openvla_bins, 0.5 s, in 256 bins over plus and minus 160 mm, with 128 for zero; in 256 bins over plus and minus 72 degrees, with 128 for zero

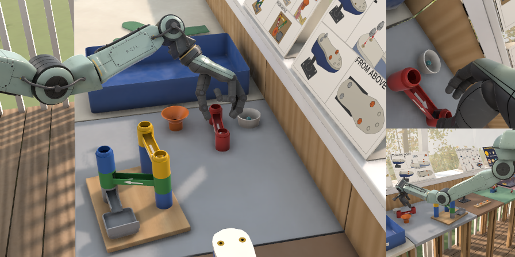R 74 -43 1468, 7 99 12, 99 -8 8, 50, tips 20 21 148, 31 91 150, 8 91 149, -13 48 80. Base. Camera 857, -3 -84 -55

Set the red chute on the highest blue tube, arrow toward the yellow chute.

128 143 137 128 128 128 99 128 131 128 128 124 128 128 124 128 128 128 128 128 128 128
